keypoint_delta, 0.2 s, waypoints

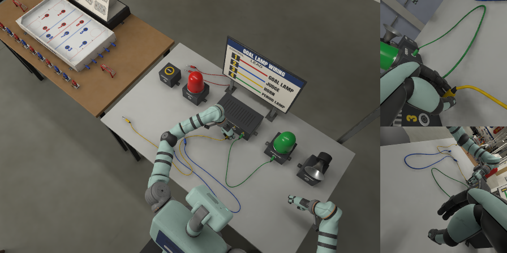R 463 1384 204, 2 100 4, -77 -1 64, 28, tips 13 19 104, 18 60 105, 4 60 106. L 171 1479 598, 4 100 3, -78 1 63, 9, tips 14 -30 104, 18 -51 104, 3 -52 105. Base. Camera 1526, -2 91 41, 100 3 0

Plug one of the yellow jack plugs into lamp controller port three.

R500500500504500497497500503t500500500i500499500m500500500 L506498506508499496493499508t501490497i500507497m500503498 B500500500
